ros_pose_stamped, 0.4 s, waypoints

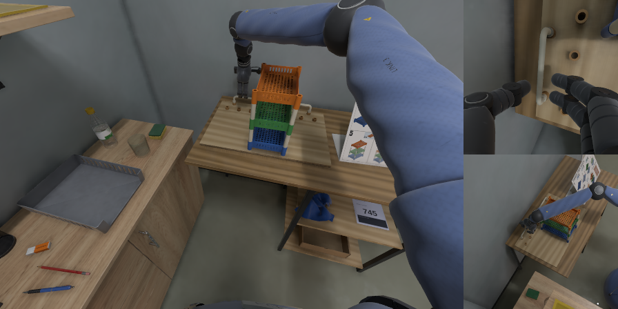R 1107 -124 117, 32 -10 -94, -90 26 -34, 29, tips 0 -27 176, 15 25 178, -15 25 178. Base. Camera 139 -7 629, 69 -3 -72, -5 -100 0
pose: {position: {x: 1.1071, y: -0.1243, z: 0.1171}, orientation: {x: -0.591, y: 0.788, z: -0.139, w: 0.102}}
gripper: {position: 0.0294}
thumb: {thumb_x: 0.0000, thumb_y: -0.0267, thumb_z: 0.1762}
index: {index_x: 0.0152, index_y: 0.0254, index_z: 0.1781}
middle: {middle_x: -0.0152, middle_y: 0.0250, middle_z: 0.1780}
base: {forward: 0.0000, left: 0.0000, turn_left: 0.000}

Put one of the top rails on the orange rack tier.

pose: {position: {x: 1.1188, y: -0.1279, z: 0.0842}, orientation: {x: -0.591, y: 0.788, z: -0.139, w: 0.101}}
gripper: {position: 0.0228}
thumb: {thumb_x: 0.0000, thumb_y: -0.0232, thumb_z: 0.1762}
index: {index_x: 0.0152, index_y: 0.0209, index_z: 0.1781}
middle: {middle_x: -0.0152, middle_y: 0.0205, middle_z: 0.1780}
base: {forward: 0.0001, left: 0.0000, turn_left: 0.000}
